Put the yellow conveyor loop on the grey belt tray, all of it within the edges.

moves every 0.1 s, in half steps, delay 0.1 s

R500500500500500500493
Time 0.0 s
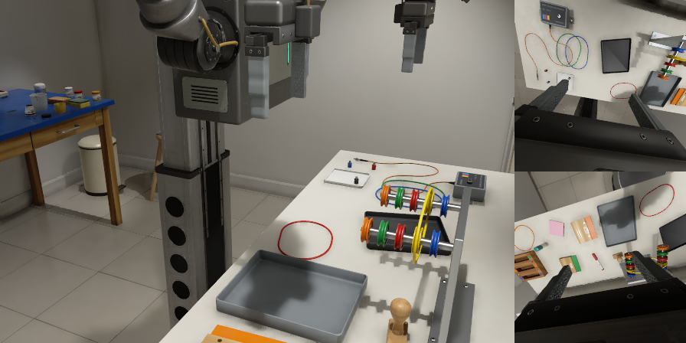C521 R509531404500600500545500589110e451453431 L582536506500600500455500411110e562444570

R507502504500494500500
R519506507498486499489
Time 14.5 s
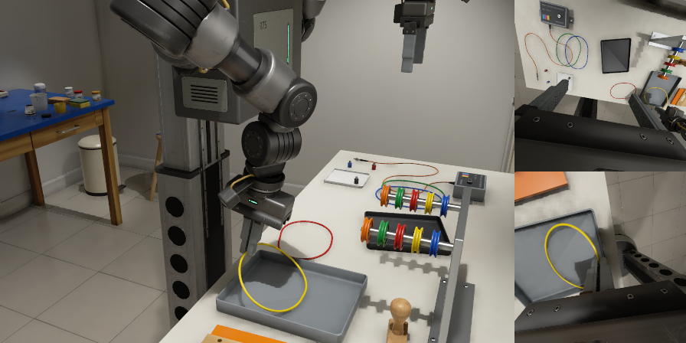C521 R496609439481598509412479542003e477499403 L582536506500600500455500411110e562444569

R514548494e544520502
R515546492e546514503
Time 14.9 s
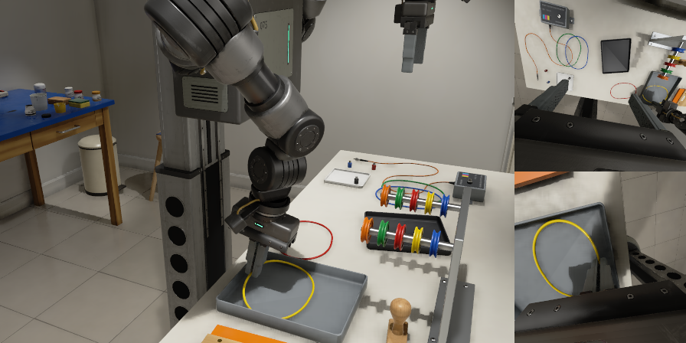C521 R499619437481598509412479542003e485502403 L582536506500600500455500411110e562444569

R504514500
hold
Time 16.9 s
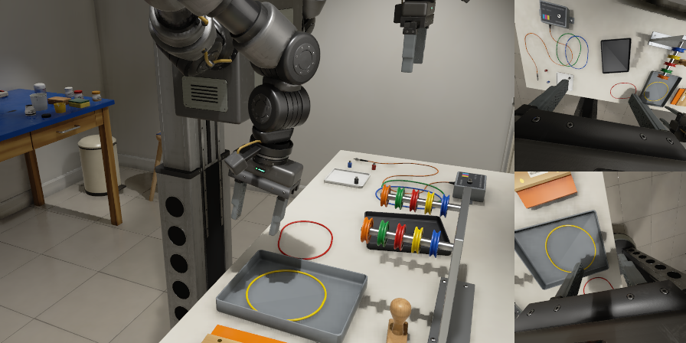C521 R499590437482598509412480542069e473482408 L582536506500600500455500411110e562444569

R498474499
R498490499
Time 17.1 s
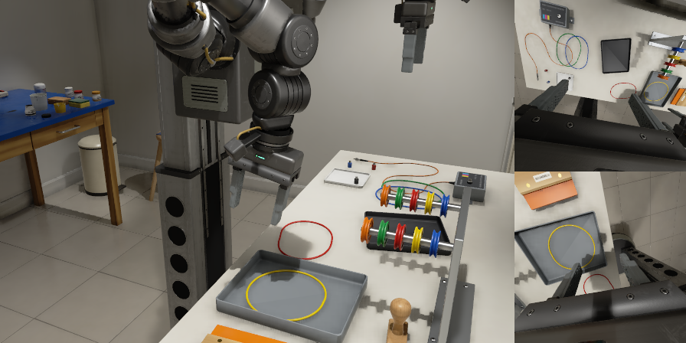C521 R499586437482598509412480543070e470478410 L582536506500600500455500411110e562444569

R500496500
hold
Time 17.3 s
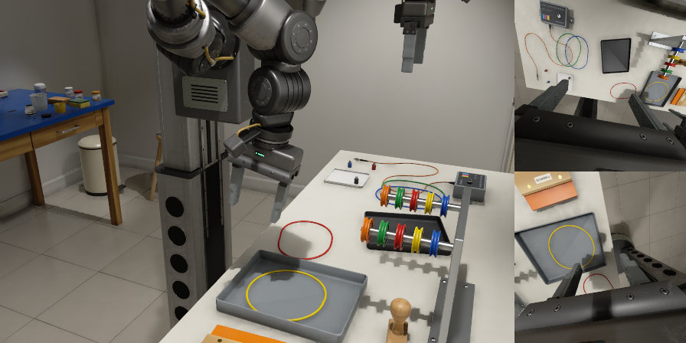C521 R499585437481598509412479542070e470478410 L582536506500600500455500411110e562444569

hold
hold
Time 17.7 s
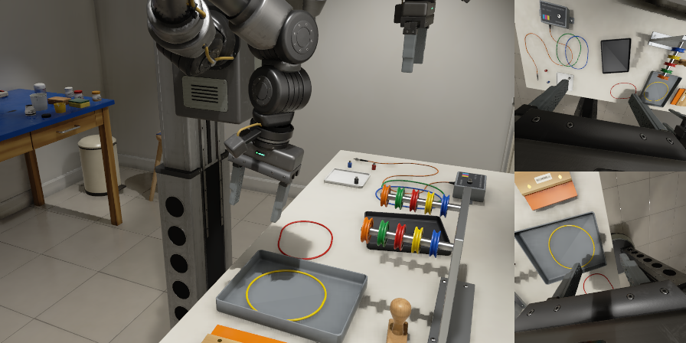C521 R499585437481598509412479542070e470477410 L582536506500600500455500411110e562444569

hold
hold
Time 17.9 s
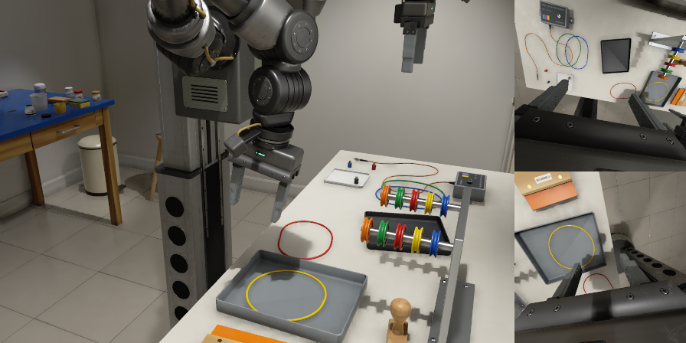C521 R499585437481598509412479542070e470477410 L582536506500600500455500411110e562444569

done
